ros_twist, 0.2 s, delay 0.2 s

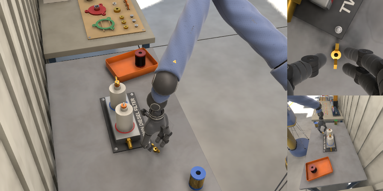R 578 -492 16, -1 0 -100, -98 -19 1, 27, tips 0 -26 177, 15 24 178, -15 24 178. Base. Camera 1035 263 1164, -33 -63 -70, -89 46 1

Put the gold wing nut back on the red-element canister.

twist: {linear: {x: 0.000, y: -0.003, z: -0.032}, angular: {x: 0.00, y: 0.00, z: 0.00}}
gripper: {position: 0.017}
thumb: {thumb_x: 0.000, thumb_y: 0.029, thumb_z: -0.001}
index: {index_x: 0.000, index_y: -0.029, index_z: 0.000}
middle: {middle_x: 0.000, middle_y: -0.026, middle_z: 0.000}
cmd_vel: {linear: {x: 0.000, y: 0.000}, angular: {z: 0.00}}
